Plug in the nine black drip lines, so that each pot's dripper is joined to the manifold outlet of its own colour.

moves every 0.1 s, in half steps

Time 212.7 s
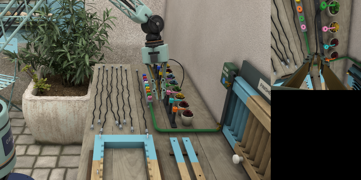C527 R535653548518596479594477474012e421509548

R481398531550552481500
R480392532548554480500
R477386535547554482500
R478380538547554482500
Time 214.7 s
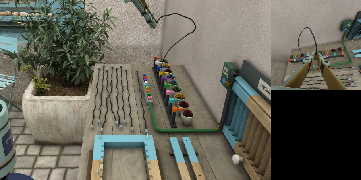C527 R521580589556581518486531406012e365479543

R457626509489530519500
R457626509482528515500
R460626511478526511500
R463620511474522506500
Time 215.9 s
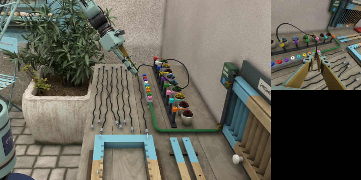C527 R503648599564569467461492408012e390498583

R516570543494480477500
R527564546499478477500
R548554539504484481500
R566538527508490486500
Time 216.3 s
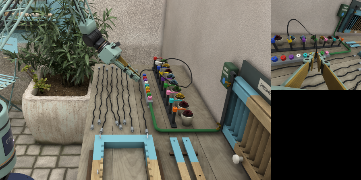C527 R509662608578556474472495404012e400509595

R566522510507496490500
R551506497505500493500
R526498494
R510496497
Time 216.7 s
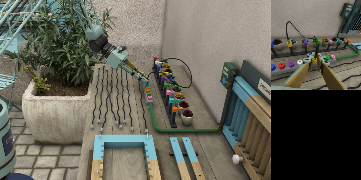C527 R519665609581554476472499404012e407515596

hold
hold
hold
hold
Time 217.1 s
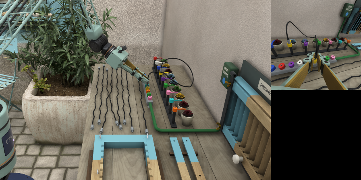C527 R519665609581554477473500404012e407515596

hold
hold
R503504500
R503508500
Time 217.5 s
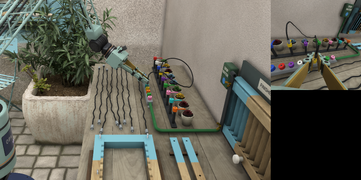C527 R519665609581554476472499404012e407515596

R503512500
R500512500
R500514500
R500516500
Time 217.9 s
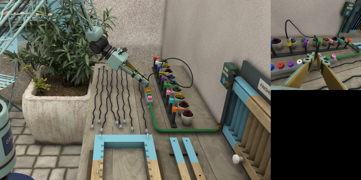C527 R520667609581554476472499404012e409517597

R500518500
R500522500
R500526500
R500528500
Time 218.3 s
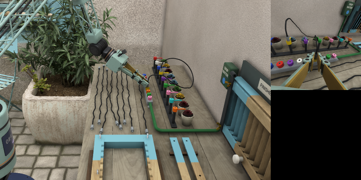C527 R519670609582552476472500404012e411519599

R501528498
hold
hold
R500508500
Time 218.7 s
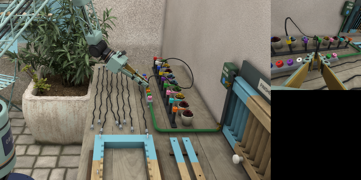C527 R520671609582551476473500404012e411520600

R500500500
R500498500
hold
hold
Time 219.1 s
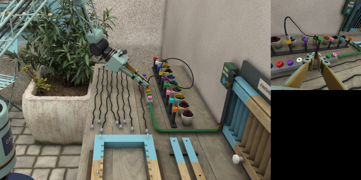C527 R520671609581554477472500404012e411519598

R500500500500500500511
hold
hold
hold
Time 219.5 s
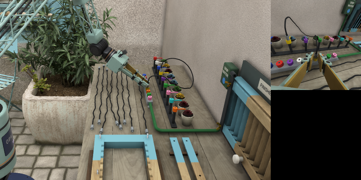C527 R520671610581554477473500404023e411519598

hold
hold
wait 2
R485490504500498500500
R469476510500496500500
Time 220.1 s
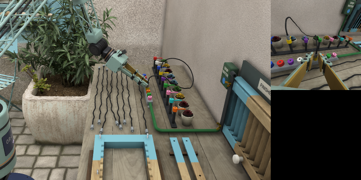C527 R518669610581554477473500404023e410518598

R445454515500494500500
R427442520500490500500
R412428524492486501500
R411424523483480503500
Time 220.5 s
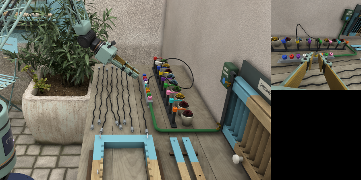C527 R502656615583553483483496402023e396507596

R427438507477480506500
R447458482470484508500
R475482456465488512500
R494496432459490513500
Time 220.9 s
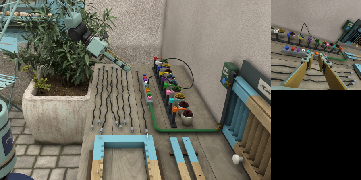C527 R492648609582554482495474404023e384498590

R512510413451488517500
R520514406445488522500
R525514405443488526500
R526514408442486527500
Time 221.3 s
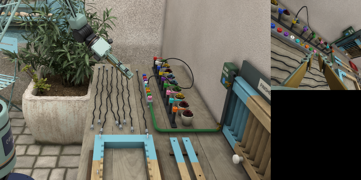C527 R496651590576557468513440421023e388498584

R526512411443484529500
R527510414446484531500
R525508415450484533500
R527506416451484534500
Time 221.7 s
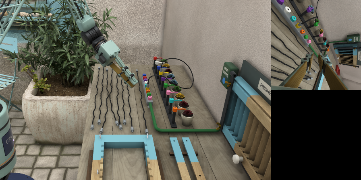C527 R501653572567560456538422451023e395499579

R528502419456482535500
R526502421457482536500
R525498420460482536500
R525496420462482537500
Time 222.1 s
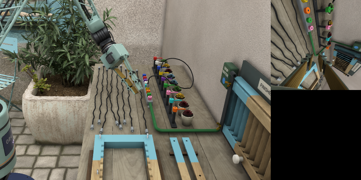C527 R507653555557562447564426482023e401501572

R525492415465480539500
R528492415467480540500
R529494410468480541500
R531500407472480544500
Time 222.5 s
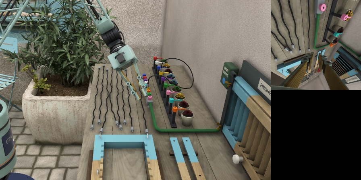C527 R512652536545566440585448508023e407502564

R532508403473478545533
R528530408477478547500
R527558416478478548500
R522578437482480543500
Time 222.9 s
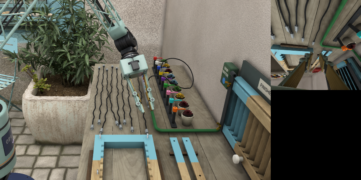C527 R518660517531570436595484528039e418508555

R511586464486482534500
R503572485492488521500
R501554496496494512500
R499528502
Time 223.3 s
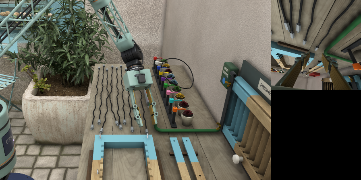C527 R519674514524571434594500535056e430518554

R500510503
hold
hold
hold
R500500500500498500472
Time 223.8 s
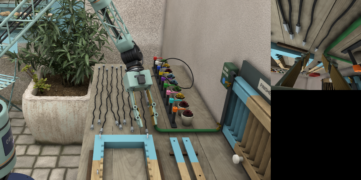C527 R519675514525571434594500535056e431519555

R500502500500496500500
hold
R498502499
hold
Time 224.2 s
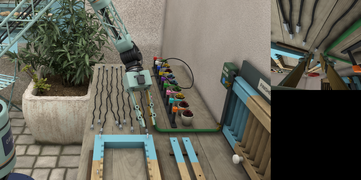C527 R519675514526571435593500537029e431518555

R500504500
R500506500
R500510500
R498514499
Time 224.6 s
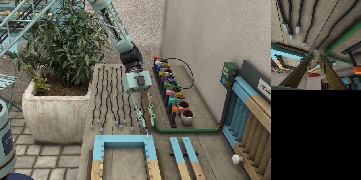C527 R519676514526571435593500536028e432519555

R500518500
R500518500
R499516502
R500512500
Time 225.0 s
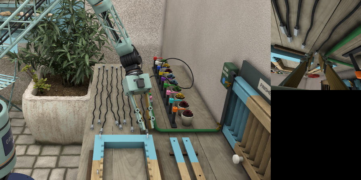C527 R519680514526571434593500536028e434521555

R500510500
R500510500
R500510500
hold
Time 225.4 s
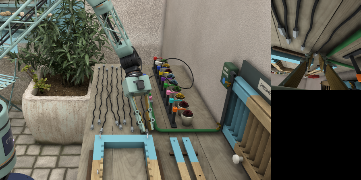C527 R519682514526571434593500536028e435523555

hold
R500504500500500500472
hold
hold
hold
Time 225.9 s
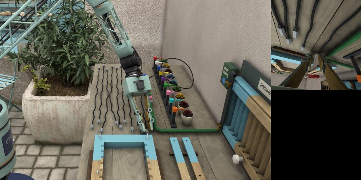C527 R519682514526571434593500536018e435523556

hold
hold
hold
hold
R502484501502502497500
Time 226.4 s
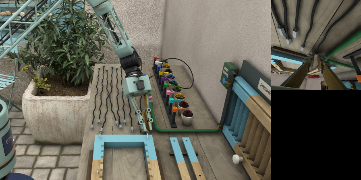C527 R519682514526571434593500536014e435523556

R500466503503506492500
R500450507510518482500
R504446512517532473500
R504442515523546465500
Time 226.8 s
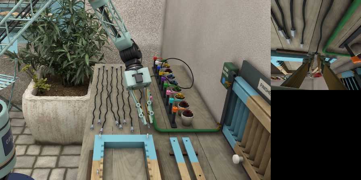C527 R519671516526572436596482519014e429517554

R505444521526554460500
R506446526527556458500
R507446532527556458500
R506446536527556458500
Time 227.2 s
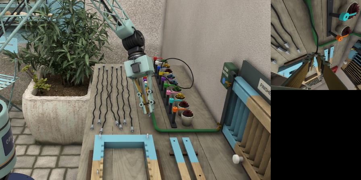C527 R521660522524577441584453474014e422510553

R507446542527556458500
R508446547527554458500
R510446551529554459500
R510446559532554459500
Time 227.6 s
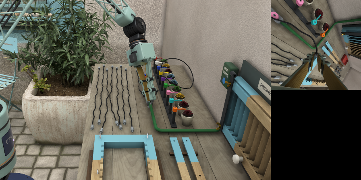C527 R522648532526581447549441435014e414505554

R510446566532554459500
R510444576532556459500
R510444583532554459500
R509442595533552460500
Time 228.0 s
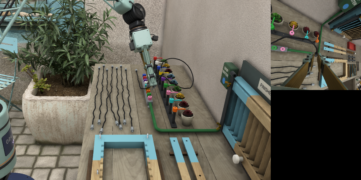C527 R525636549531583454500451413014e407500557

R507440605534552458500
R505442618535550461500
R502448626534544463500
R497454633533536467500
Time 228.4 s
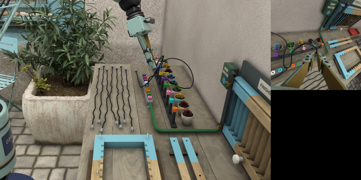C527 R525624574539583461457479412014e399497564

R493464635531528470500
R492482636524516473500
R494502637516502474500
R504536630504482476500
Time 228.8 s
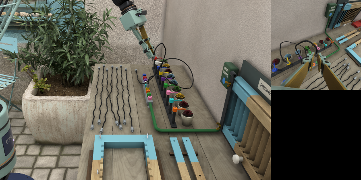C527 R524622603552579468447501415014e393496574

R513564614496466478500
R528588581493456483500
R537596555491452489500
R549598532492456494500
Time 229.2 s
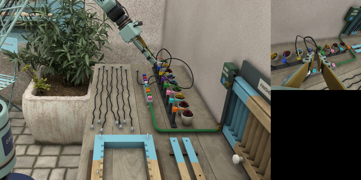C527 R531639619567571480473498404014e398503584

R556592515492464497500
R555572502496476499500
R547546496
R531522495
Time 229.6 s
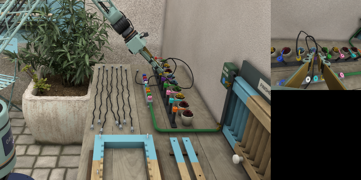C527 R541652620570570487486495401014e409511586

hold
hold
hold
hold
hold
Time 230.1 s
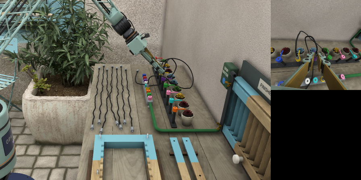C527 R542652620570570487486495401014e410512586

R500502500
R503506500
R503512500
R503514500
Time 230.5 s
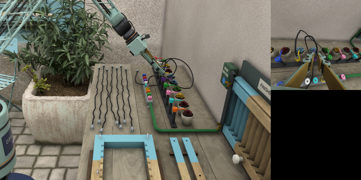C527 R542654620570570487486495401014e411512586

R500514500
R500514500
R500516500
R500518500
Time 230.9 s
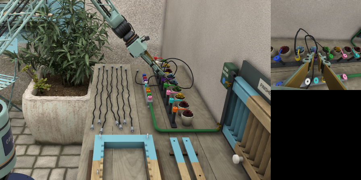C527 R542657620570570487486495401014e412514587

R500522500500500500500
R500528500
R498532499
hold
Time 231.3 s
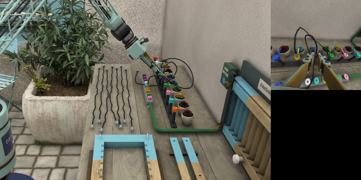C527 R542659620572568487486496401014e413515588

R501524498
hold
hold
R500510500
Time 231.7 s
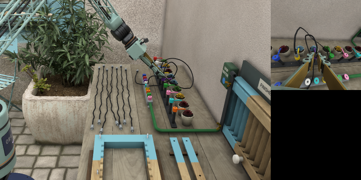C527 R542659620572568487486496401014e414515588

R500502500
R500500500
hold
hold
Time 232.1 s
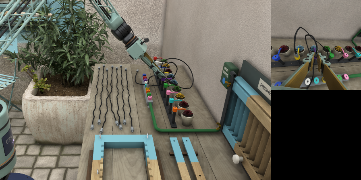C527 R542659620571569488487496401014e413515588

R500500500499500502510
R500500500499500502509
R500500500500500500500
hold
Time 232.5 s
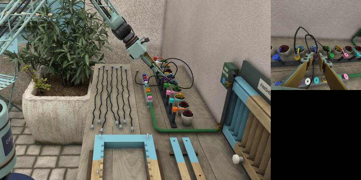C527 R542659620570570487486495401023e413515588

hold
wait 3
R486492502500498500500
R469478505
R447458509500496500500
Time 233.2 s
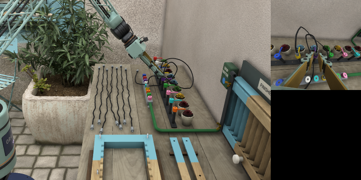C527 R540657620571570488487495401023e411513587

R429442514500494500500
R411428515504498501500
R402420517509504504500
R397418518518514510500
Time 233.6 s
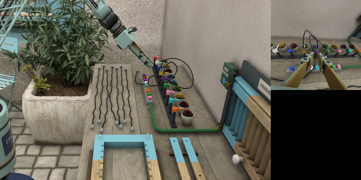C527 R522643624571570492489499401023e394500583

R399418519526522516500
R403424520531528519500
R411432523534530521500
R421442535537528524500
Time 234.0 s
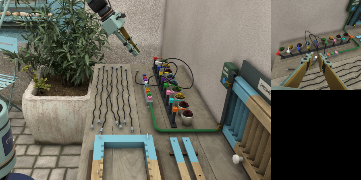C527 R502627628563577495471518406023e375488574

R434448549539526525500
R460466567539524525500
R488484582539524528500
R512498591541524529500
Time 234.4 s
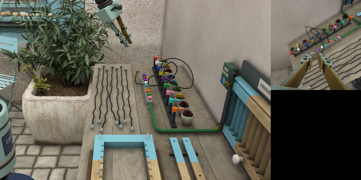C527 R492618641550586507450536421023e371486571

R524510591543524530500
R529518587545524529500
R533528585545524529500
R534534583547524531500
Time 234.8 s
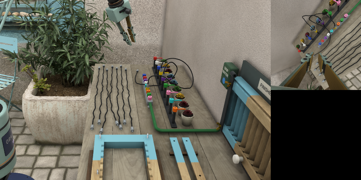C527 R497622659534591524428542444023e383492576

R536542581546524532500
R536552577546526532500
R535560576546526532500
R530572568544526531500
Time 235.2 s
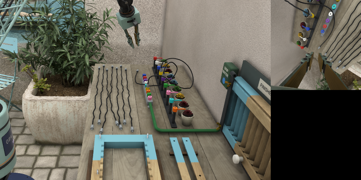C527 R504632675520587545411535472023e400503581

R528584561543528533500
R525596554541530532533
R523610543539532532500
R519618533533530530500
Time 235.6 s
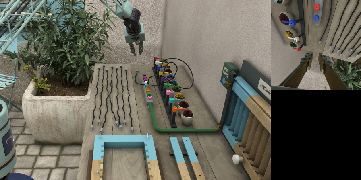C527 R509652686512577563401516499032e417516586

R514612522523524526500
R508592510515518518500
R505568503508510510500
R502546501504504505500
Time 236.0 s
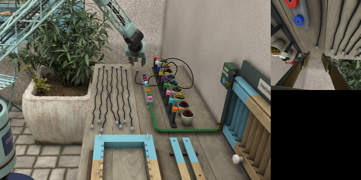C527 R510672689510571570401501514056e428529590

R502522501
hold
hold
hold
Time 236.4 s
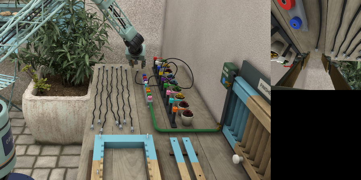C527 R510674690510570570401500514056e430531590

hold
R502502501498498499466
hold
R502508501499498502500
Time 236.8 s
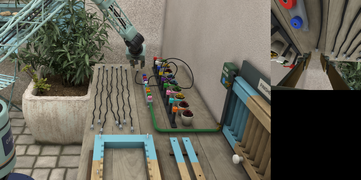C527 R511675690510571570401501513036e430531590

R500512500
R502518501
R499520502
R500520500
